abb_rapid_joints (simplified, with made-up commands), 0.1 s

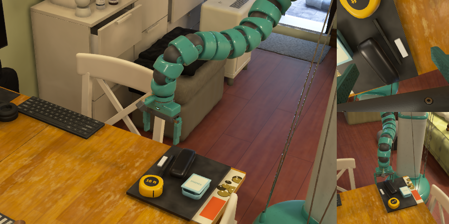R joints 28 15 -20 13 -26 -34 -20, 707 -189 160, 2 2 -100, 27 -96 -2, 110. Torso joints 844. Camera 1566 955 1167, -51 -67 -54, -81 59 4
MoveAbsJ [28.2,15.1,-20.1,13.1,-26.4,-34.2,-20.0], v10, fine, tool0;
g_MoveTo 110.0;
Set_torso [843.7];

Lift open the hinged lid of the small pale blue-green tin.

MoveAbsJ [21.6,14.8,-17.6,13.2,-23.1,-33.1,-18.7], v300, fine, tool0;
